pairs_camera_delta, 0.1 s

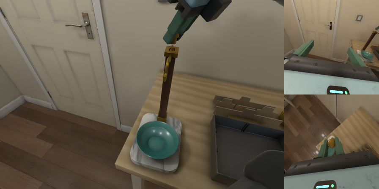R 72 -136 321, -33 40 86, 76 -43 49, 22. L -432 83 72, 13 -57 81, 98 19 -2, 110. Base. Head -26 41. Camera 446, 0 -76 -65

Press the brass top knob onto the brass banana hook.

R: position x=+0 y=+0 z=+0 rotation rx=+0.1 ry=-0.1 rz=+0.0 grip=-22 | L: position x=+0 y=+0 z=+0 | base forward=+0 left=+0 turn_left=+0.0
